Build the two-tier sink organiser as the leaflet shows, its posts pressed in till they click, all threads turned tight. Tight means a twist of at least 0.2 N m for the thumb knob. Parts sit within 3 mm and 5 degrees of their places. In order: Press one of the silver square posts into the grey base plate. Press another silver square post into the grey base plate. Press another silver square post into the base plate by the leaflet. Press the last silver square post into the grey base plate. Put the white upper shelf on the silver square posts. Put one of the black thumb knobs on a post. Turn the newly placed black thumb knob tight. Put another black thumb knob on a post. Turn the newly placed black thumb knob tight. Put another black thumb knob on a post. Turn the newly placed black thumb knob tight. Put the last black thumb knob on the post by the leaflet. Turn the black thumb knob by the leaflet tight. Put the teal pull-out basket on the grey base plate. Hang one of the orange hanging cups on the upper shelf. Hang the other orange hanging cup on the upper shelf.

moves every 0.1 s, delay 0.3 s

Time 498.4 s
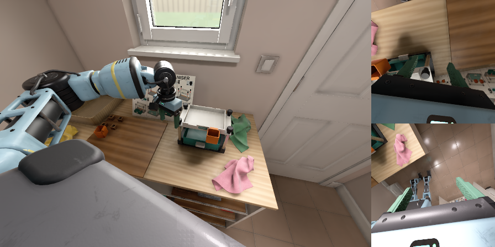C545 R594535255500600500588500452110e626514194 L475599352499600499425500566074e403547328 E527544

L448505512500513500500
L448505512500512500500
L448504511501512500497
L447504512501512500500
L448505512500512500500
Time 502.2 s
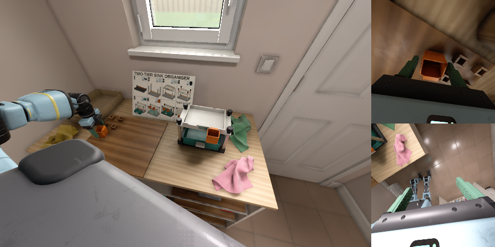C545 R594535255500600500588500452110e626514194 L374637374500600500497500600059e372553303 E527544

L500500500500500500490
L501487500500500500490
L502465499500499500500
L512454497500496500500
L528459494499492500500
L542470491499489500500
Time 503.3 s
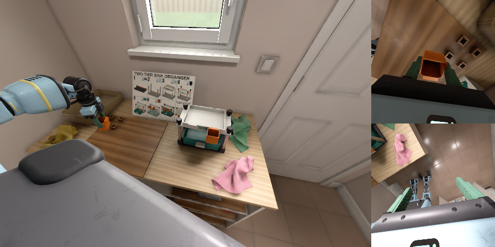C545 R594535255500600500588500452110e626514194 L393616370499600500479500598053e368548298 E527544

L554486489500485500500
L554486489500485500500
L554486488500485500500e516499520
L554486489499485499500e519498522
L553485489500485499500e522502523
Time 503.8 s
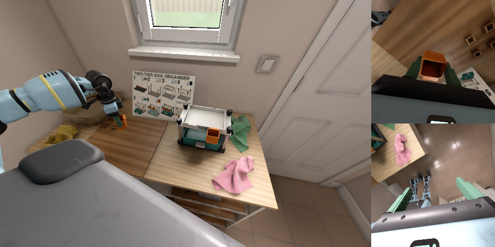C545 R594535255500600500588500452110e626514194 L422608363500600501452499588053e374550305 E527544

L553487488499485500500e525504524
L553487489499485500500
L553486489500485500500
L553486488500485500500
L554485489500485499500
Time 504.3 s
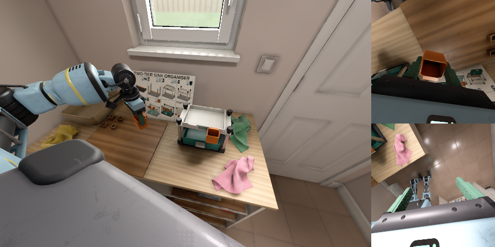C545 R593535255500600500588500452110e626514194 L451600357500600500430500571053e387550318 E527544

L553486489500486499500
L553486489500486500500e544494520
L552486489500485500500
L553486489500485500500
L547496490500487500500
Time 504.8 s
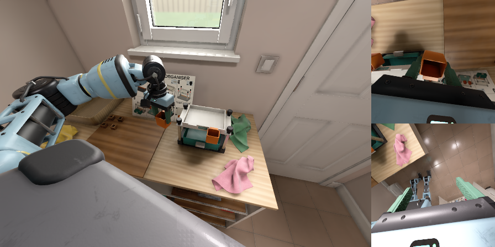C545 R593535255500600500588500452110e626514194 L479593350500600500413500550053e409549330 E527544

L536511492500490500500
L522525495500494499500
L509533499500497499500
L501527500
L499514500
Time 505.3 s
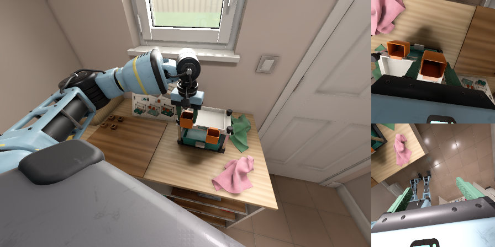C544 R593535255500600500588500452110e626514194 L503592345499600500404499528053e428550334 E527544

hold
hold
hold
L501504503499500501500
L502509505
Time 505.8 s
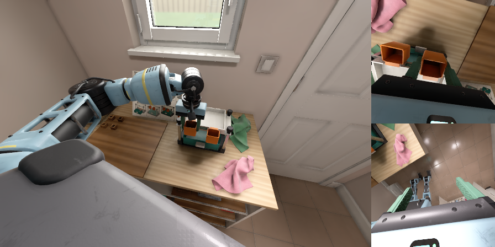C544 R593535255500600500588500452110e626514194 L504601345500600500404500527053e428554334 E527544

L503511504499500501500
L502510503
L500510501
L500510502
L500510501
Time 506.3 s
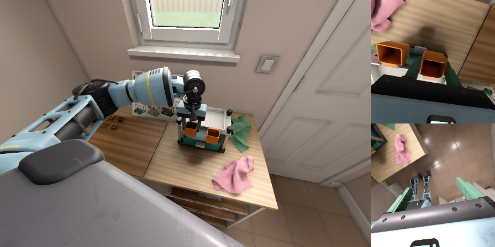C544 R593535255500600500588500452110e626514194 L505605346499600499404499527053e430555334 E527544

L500509501
L500506501
hold
hold
L500502501499500500521
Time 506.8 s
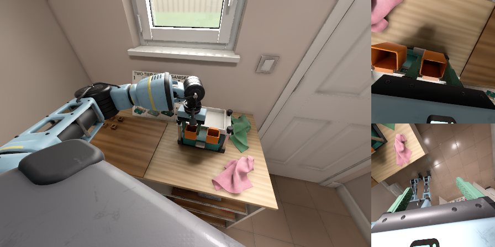C544 R593535255500600500588500452110e626514195 L505610346499600499404499527053e430557334 E527544

hold
hold
hold
L499497499
L499484499
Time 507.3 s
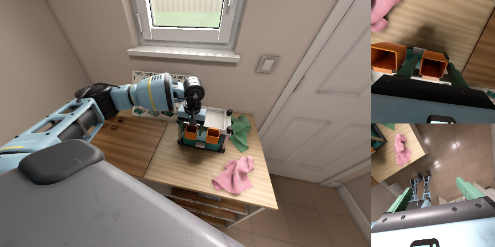C545 R593535255500600500588500452110e626514194 L505610346499600499404499527074e430558334 E527544

L500469500
L501462500e502479502
L500462499
L500462500
L500464500
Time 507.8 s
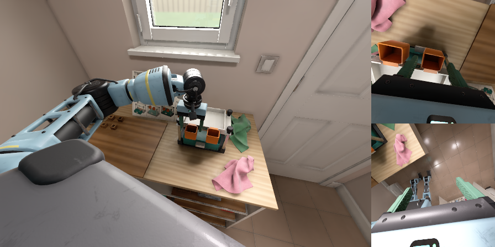C545 R593535255500600500588500452110e626514194 L505599346499600499404499527074e430552334 E527544

L500477500
hold
hold
hold
L500500500
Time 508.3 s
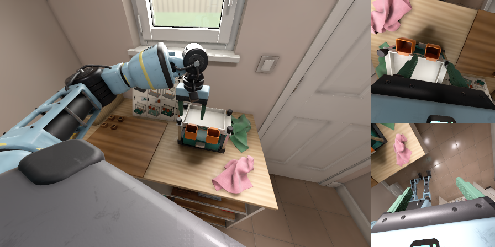C544 R593535255500600500588500452110e626514194 L505585346499600499404499527074e431546335 E527544

hold
hold
hold
hold
hold
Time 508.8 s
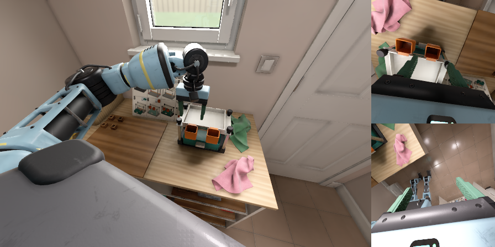C544 R593535255500600500588500452110e626514194 L505585346499600498404499527074e431546335 E527544

hold
hold
hold
hold
hold
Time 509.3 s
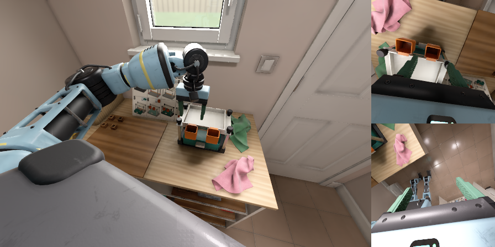C545 R593535255500600500588500452110e626514194 L505585346499600499404499527074e431546335 E527544

done
